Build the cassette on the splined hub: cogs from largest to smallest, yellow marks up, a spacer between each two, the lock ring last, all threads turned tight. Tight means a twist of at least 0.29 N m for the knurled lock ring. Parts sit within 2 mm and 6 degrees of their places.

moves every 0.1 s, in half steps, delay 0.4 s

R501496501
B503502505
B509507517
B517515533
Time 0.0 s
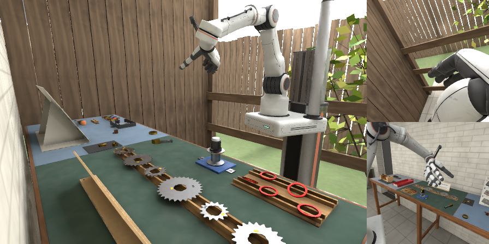C513 R514487521447551568577494564136t521485675i530648677m506649678r482650673l460647646e600432518

B525522548
B531527558
B534529565
B535530568
B533529565
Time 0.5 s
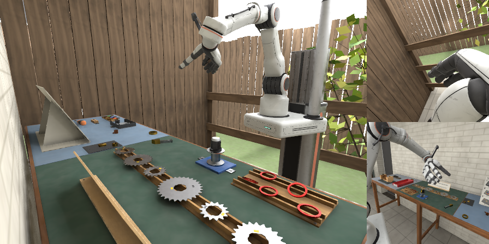C513 R513487506443551564572494569136t521485675i530648677m506649678r482650673l460647646e599432512

B529526558
B523521546
B516514532
B508507516
hold
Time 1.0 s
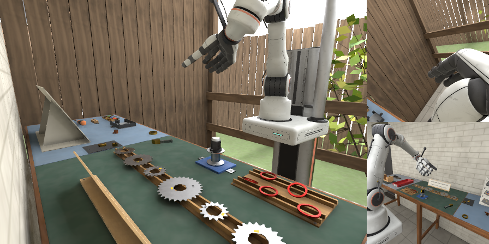C513 R515487453429551549553494584136t521484675i530648677m506649678r482650673l460647646e597432481

hold
hold
hold
hold
hold
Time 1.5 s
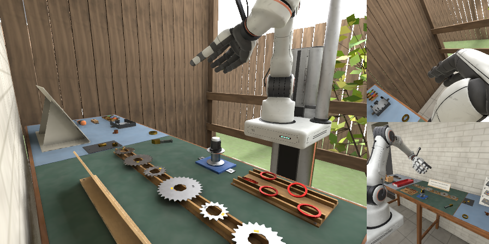C513 R519487437425551543546494588136t521484675i530648677m506649678r482650673l460647646e599432468

hold
R500502503e499508499
R500516503e499522499
R500532503e499536499
R501544501e499544496
R501550501e499544496
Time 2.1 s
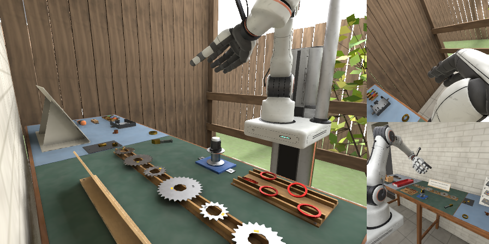C513 R519487437425551542546494589136t521484675i530648677m506649678r482650673l460647646e599432468

R500544503e500542497
R500536503e499540499
R501530504e500540500
R500518503e501536501
R501504501
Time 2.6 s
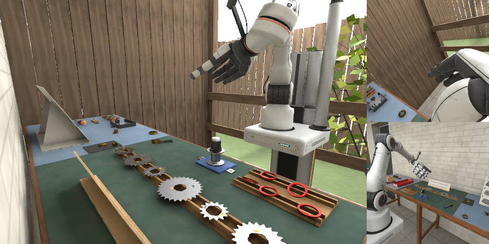C513 R519499437425551543546494589136t521484675i530648677m506649678r482650673l460647646e599441467

hold
hold
R500498503
hold
hold
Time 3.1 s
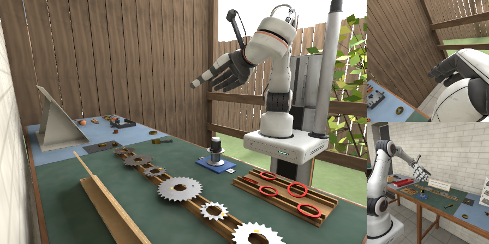C513 R519505437425551543546494589136t521484675i530648677m506649678r482650673l460647646e599451468

Ri501500500r500493501l500499500
Ri502500500m501500500r500461498l502479508
Ri503500500m503500500r502417467l507436502
Rr503420431l510413467
Rm502500500r503455428l507436435
Rr501491457l503477442
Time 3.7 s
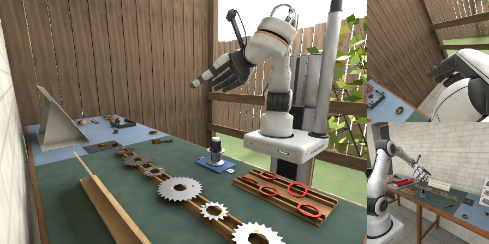C513 R519505437425551543546494589136t521485675i530648677m506649678r482645673l460645647e599450468

Ri501500500r501500487l500500471
Rr500500497l501500494
Rt500504501i500493501m500496500r500500498l501500497
R497496500500498497500t500505501m500495500
R489498497504492493500t500504501m500495500l500501498
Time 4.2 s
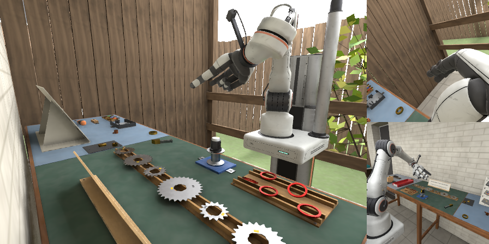C513 R519505437425551543546494589136t521484675i533648677m509649678r486557596l470555590e599450468

R477500492508484483500t500504501i500499500m500495500
R466502486511476474500t500506501i500498500m500498500l500500499
R459504479514468469500t500501500i500499500
R456510473515462465500t500503500i500498500m500498500
R455516469517460463500t500499500i500501500m500499500
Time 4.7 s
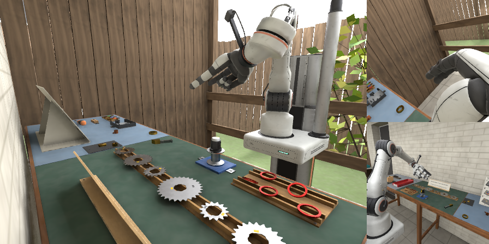C513 R517506436426553541542490590132t522489676i533641678m509644678r486557594l470555585e599450468

R456518465515458462500
R460522463514458463500
R463524461514456463500
R469526458513456465500
R471528455513454465500
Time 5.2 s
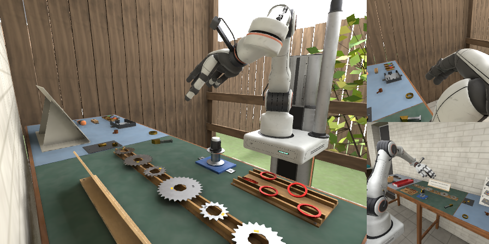C513 R505510428436571528505468594126t522493677i533640678m509641678r486557593l469555585e598451467

R476530453511454466500
R480530452510452467500
R484530451508452469500
R487530451508452472500
R488532446507450473500
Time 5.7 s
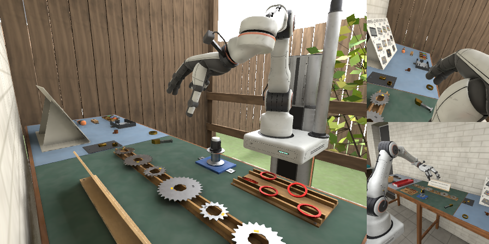C513 R497520415455588517456462581127t522492677i533641678m509641678r486557593l469555585e596452467

R493530445504448473500
R498524445503448475500
R501520445503446477500
R502520443501446479500
R502516441498444482500
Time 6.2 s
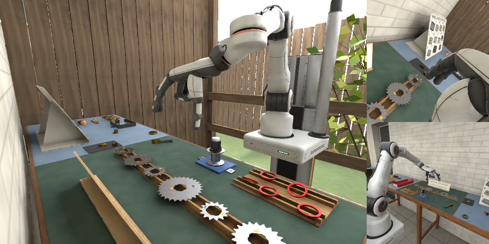C513 R494530400477597512416474548127t522492677i533641678m509641678r486557593l469555585e594452466

R502510441497444486500
R505504443494444489500
R504500445493444490500
R503500446491444492500
R504508453489450494500
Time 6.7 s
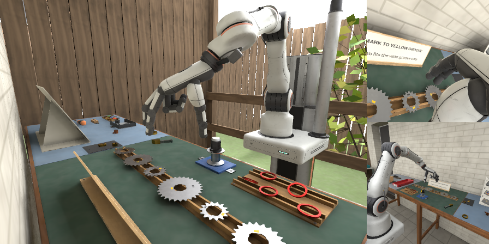C513 R495537384493599509400493499127t522492677i533641678m509641678r486557593l469555585e592453467

R503522466489460497500
R500540480490474499500
R500556492493488499500
R501562499
R501550501
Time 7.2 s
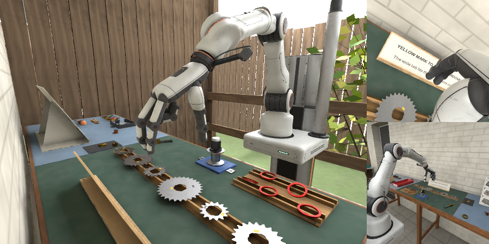C513 R496540369498600503413500451127t522492677i533641678m509641678r486557593l469555585e588454467

R500528503
R500514503
hold
hold
hold
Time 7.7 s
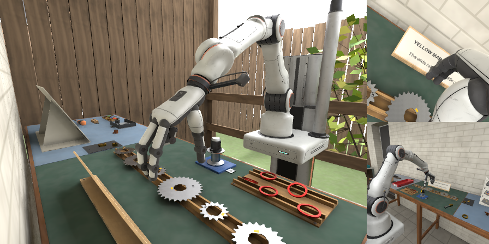C513 R496554366499600499418499443127t522492677i533641678m509641678r486557593l469555585e585456465

R501496501500498500500
hold
R501500504
R503506506
R504518507
R506534508
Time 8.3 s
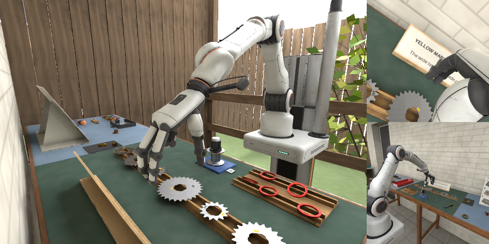C513 R496555366499600499418498443127t522492677i533641678m509641678r486557593l469555584e585457465

R506542506
R506542506
R503530506
R501516504
hold
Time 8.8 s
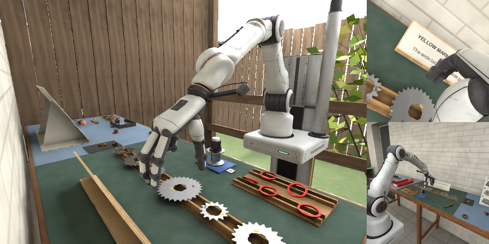C513 R496560367499600499418498442127t522492677i533641678m509641678r486557593l469555584e584457464

hold
hold
hold
hold
R500494503
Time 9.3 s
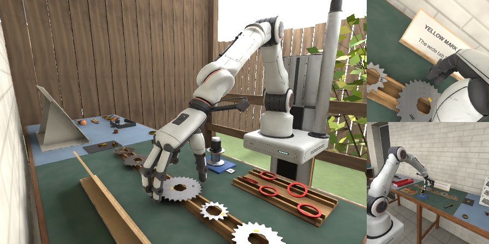C513 R497568368499600499418499442127t522492677i533641678m509641678r486557593l469555584e583458463

hold
R501494504
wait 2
Rt500499500m500499500
R499498501t499500500i500499500
R499502501t500506501i500497501m500496500r500501498l501500498
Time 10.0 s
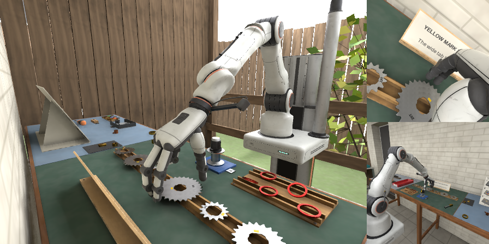C513 R497567368499600499418498442127t522492677i533641678m509641678r486557593l469555584e583458463

R500504503t500501500i500499500m500499500r500501500l501500500
R501506501t500506501i500496500m500496500r500501498l501501498
R501504501t500497499i500501499m500502500r500500501l500500501
R501504501t500498499r500500501
R500504503
R500506503r500500501
R499504501
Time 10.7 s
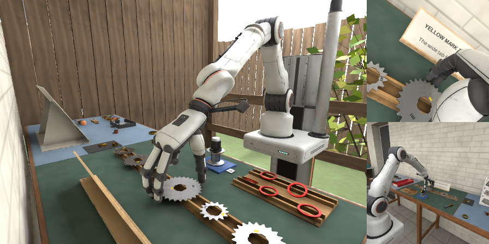C513 R497569368499600499418498442122t521495678i533638678m509638678r486557593l470556584e583459463

R500496503
hold
hold
R501496501
hold
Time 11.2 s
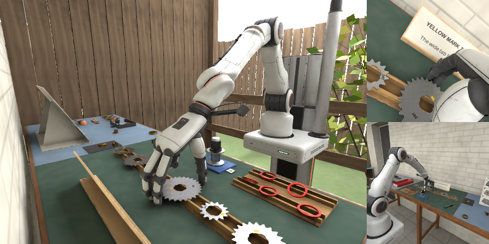C513 R497571368498600499418498442125t521493677i533639678m509639678r486557594l470555584e582459462

hold
R499492501500502500500t500502500i500499500m500498500
R499488501t500504501i500497501r500500499
Rt500508501i500495501m500496500r500500496l501501497
Rt500508501i500495501m500496500l501501496
Rt500501499i500497499m500496500r500500501l500500501
Rt500494499i500498499m500495500r500500503l500499503
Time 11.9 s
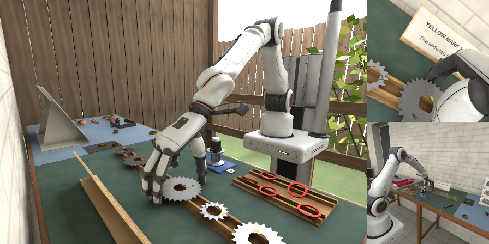C513 R497570368499600499418498443122t521495677i533638678m509639678r486557594l470555584e583459462

Ri500503499m500495500
Rt500501500i500499500m501500500
Rt500507501i500497501m500499500r500500499l501500499
Rt500511501i500494501m500498500r500500496l501501496
hold
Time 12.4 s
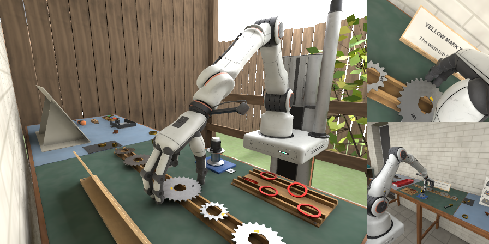C513 R497569368499600499418498443116t521496677i533633678m509633678r486557593l470555584e583459462

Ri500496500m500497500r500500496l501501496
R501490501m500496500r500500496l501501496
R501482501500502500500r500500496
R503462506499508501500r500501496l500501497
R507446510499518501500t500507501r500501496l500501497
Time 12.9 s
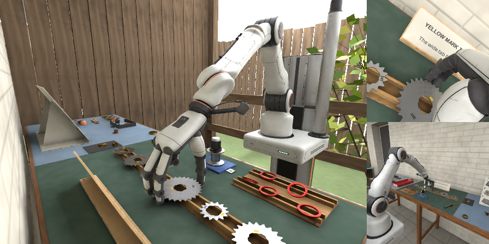C513 R497569368499600499418498443111t521500677i533632678m509633678r486557590l470556581e583459462

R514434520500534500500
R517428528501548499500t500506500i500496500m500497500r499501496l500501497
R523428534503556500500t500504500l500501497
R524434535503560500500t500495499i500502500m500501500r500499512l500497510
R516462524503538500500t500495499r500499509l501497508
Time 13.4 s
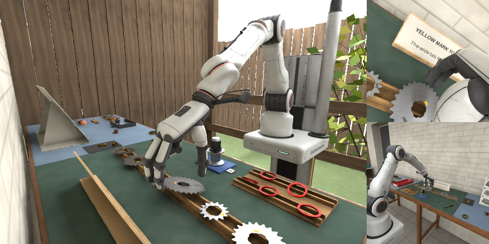C513 R498561369498600498412498452103t521505678i533629678m509629678r486558584l470558576e585457464

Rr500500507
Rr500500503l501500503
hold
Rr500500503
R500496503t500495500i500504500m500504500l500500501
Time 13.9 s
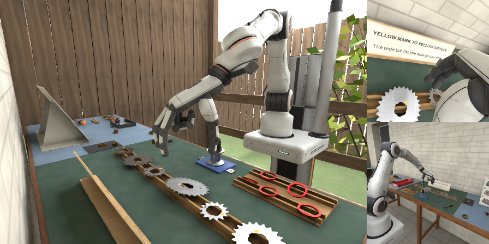C513 R503546376497600499400497493104t521504677i533629678m509629678r486557590l470555582e593453467

R500496500500498500500t500490500i500510500m500510500
R500496500499494501500t500489500i500511500m500511500
R497496497499486501500
R497496494500478500500
R496498490500474500500
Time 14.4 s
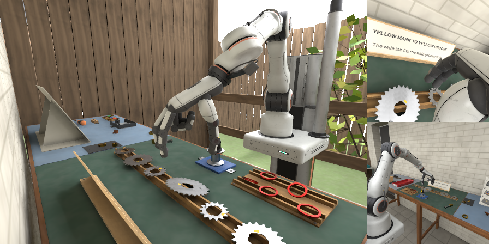C513 R503547376498600500400498492114t521498677i533634678m509634678r486557594l470555585e592453466

R496502490499472501500
R496510490497470500500
R496518490497470500500
R494532492499470501500
R496542490499472501500
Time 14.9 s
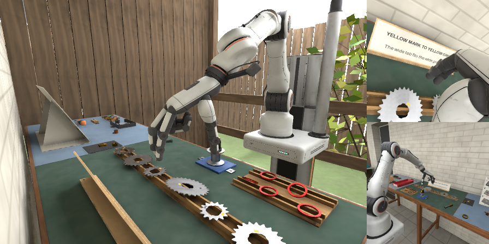C513 R502547374497600500403497475129t521491677i533642678m509641678r486557594l470555585e592452467

R496550493497474500500
R497552494497478500500
R497550497497486500500
R500544500497494500500
R501534501
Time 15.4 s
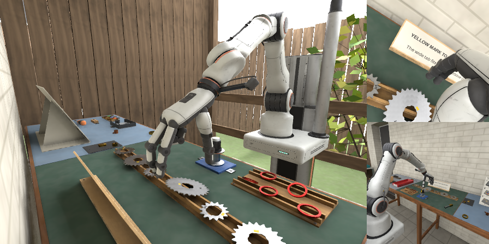C513 R500556370497600499414497449129t521491677i533642678m509641678r486557594l470555585e589453468

R501520501
R500508503
R500502503
hold
hold
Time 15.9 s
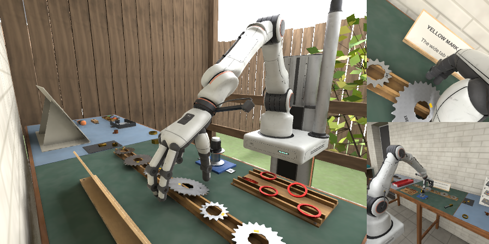C513 R500568369497600498419496441129t521491677i533642678m509641678r486557594l470555585e585456465

hold
R499498501
R497500500
R494498497
R493496496
R491496494
R490498496
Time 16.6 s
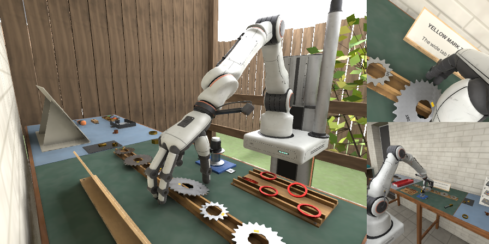C513 R500570369497600498419496441129t521491677i533642678m509641678r486557594l470555585e584457464

R490496496
R490496496t500503501
R491498494
R491498494t500505501
R493496499t501507501
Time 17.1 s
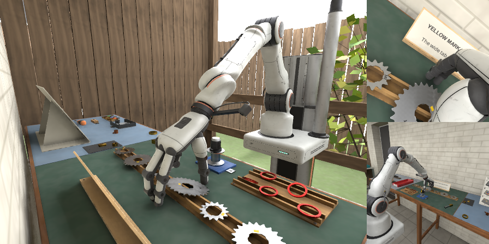C513 R498570367497600498419497441130t521490676i533642678m509641678r486557594l470555585e583459463

R499494504t501507501
R503492506t501507501
R506492506500500500500t500506501
R509492506503500497500
R510490507t500502501
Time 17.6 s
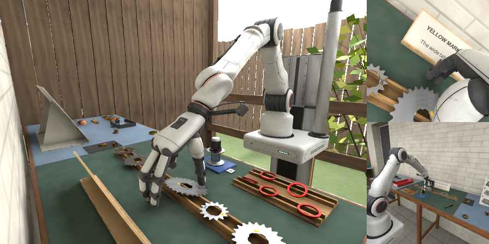C513 R496570366498600498419497441131t521489676i533642678m509641678r486557594l470555585e582460461

R509488508t500497500
R507488510
R506490506t500497499
hold
hold
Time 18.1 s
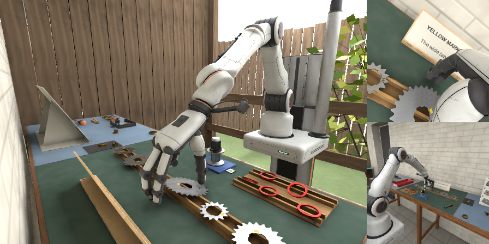C513 R497569367499600499419499441124t522496677i533642678m509641678r486557594l470555585e583459462

Rt500499500
hold
R500494503
R501492504
R504490507499502501500
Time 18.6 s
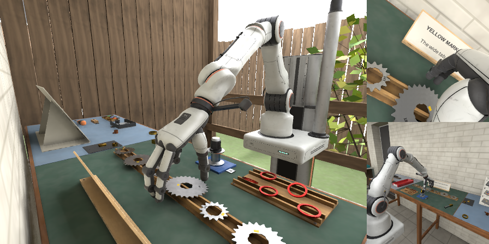C513 R498567368499600499419498441128t521492677i533642678m509641678r486557594l470555585e584458463

R510490510499506501500
R513490513500506500500
R513494513
R510498510
hold
hold
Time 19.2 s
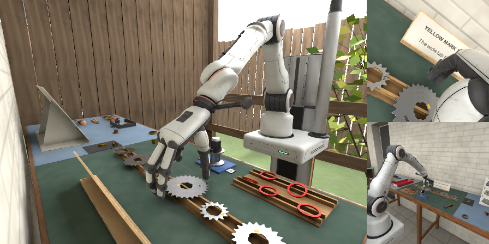C513 R500566369498600499418498443128t521492677i533642678m509641678r486557594l470555585e585457464

hold
R500498503
R500502503
R499508501
R499512501499502501500
R500510503
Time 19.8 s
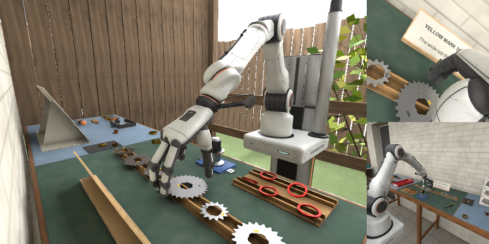C513 R501566370498600499417498444128t521492677i533642678m509641678r486557594l470555585e586456465

R501504501t500503500i500498500m500497500
R500500503i501500500m500499500
R499498501t500506501i500498500m500497500r500501497l500501498
Rt500503500i500497500m500496500r499500500l501500500
Rt500504500i500491500m500495500r500500501l500500501
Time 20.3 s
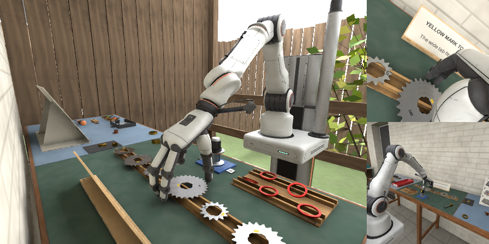C513 R501569370498600499417497444128t521492677i533641678m509641678r486557594l470555585e586456465

Ri500491499m500495500l500500501
Rt500504500i500497500m500495500
Rt500499500m500495500
Rt500503500i500499500m500499500r500500499
Rt500507501i500496500m500498500r500500496l501500497
